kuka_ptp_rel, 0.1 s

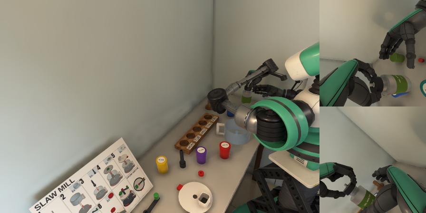R joints -8 5 19 123 86 -58 24, 442 -169 1050, 21 98 0, 98 -20 6, 90, tips 15 -6 124, 21 99 125, 4 99 125, -12 100 122, -28 100 105. L joints 86 8 -73 105 39 -98 32, 459 -93 1102, 34 36 -87, -74 68 -1, 34, tips 15 -21 124, 24 -70 125, 6 -70 125, -10 -43 55, -22 -42 51. Torso joints 297. Base. Camera -343 732 1692, 81 -23 -53, -35 -92 -14

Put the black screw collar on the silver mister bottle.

R: PTP_REL {A1 -0.57, A2 0.99, A3 -1.98, A4 0.30, A5 -0.34, A6 2.31, A7 0.26}
R: GRIP(80.5)
L: GRIP(19.9)
